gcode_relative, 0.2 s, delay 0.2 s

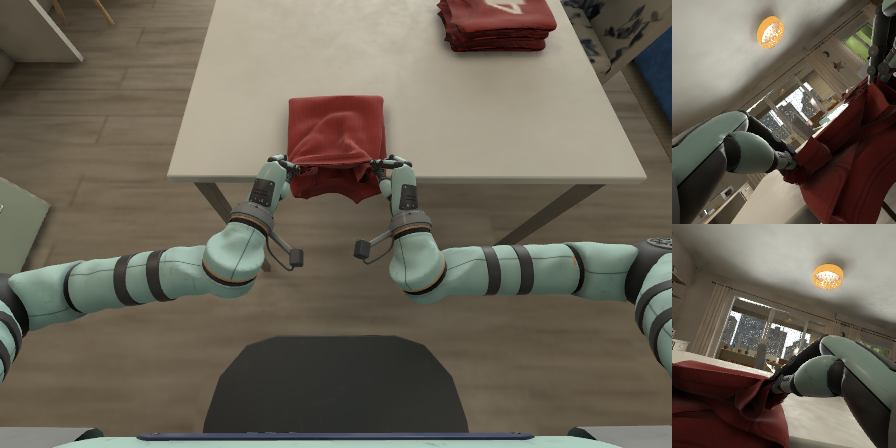R 478 -72 52, 75 41 -52, 64 -31 70, 0, tips 13 40 104, 19 45 106, 3 40 105. L 473 77 49, 70 -25 -67, -67 11 -74, 0, tips 13 -41 104, 19 -43 106, 4 -37 103. Base. Head 0 54. Camera 165 0 499, 41 0 -91, 0 -100 0

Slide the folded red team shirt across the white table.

T1 G91 G1 X-3.6 Y-2.6 Z-8.4 A-0.1 B-0.3 C-0.1 S0.0
T2 G91 G1 X-4.3 Y-1.9 Z-7.2 A-1.2 B-0.4 C-0.5 S0.0
